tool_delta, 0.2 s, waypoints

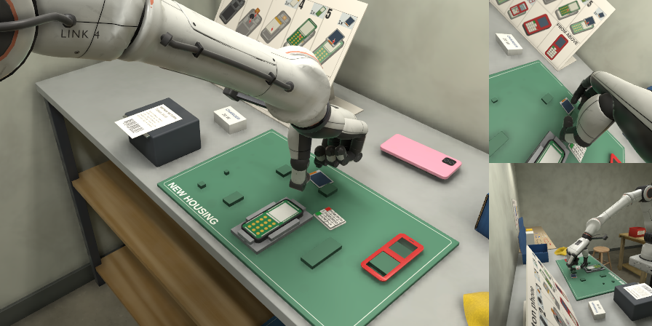R 123 562 719, 0 100 2, 57 -2 82, 20, tips 24 37 155, 24 95 156, 9 62 105, -14 57 93, -30 56 84. Camera 602, 0 60 80, 100 1 0

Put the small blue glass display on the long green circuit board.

R500512504499498515499t500500499i500500500m500500499r500500500l500500500
